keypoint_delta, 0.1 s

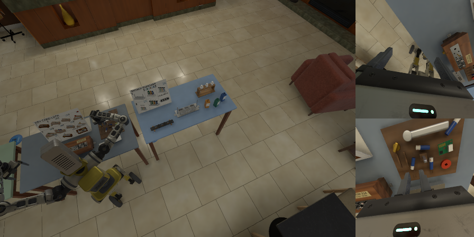R -796 1510 767, -1 100 -1, 92 1 40, 23. L -1244 1307 252, 0 100 0, 44 0 90, 110. Base. Camera 1642, -1 87 48, 100 1 0

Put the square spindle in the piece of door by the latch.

R520509525502500502502500502 L500500500 B500500500
